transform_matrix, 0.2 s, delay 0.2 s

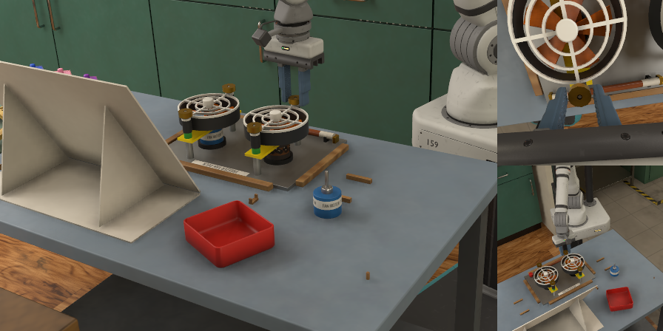R 448 -171 110, 1 0 -100, 15 -99 1, 32. Base. Camera 1480 894 699, -58 -68 -44, -74 67 -7
matrix: 0.988 0.153 0.009 0.448 0.153 -0.988 -0.004 -0.171 0.009 0.005 -1.000 0.110; gripper: 0.032
base: 0.000 0.000 0.000

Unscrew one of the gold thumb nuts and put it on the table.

matrix: 0.962 0.273 0.009 0.447 0.273 -0.962 -0.002 -0.171 0.008 0.005 -1.000 0.111; gripper: 0.000
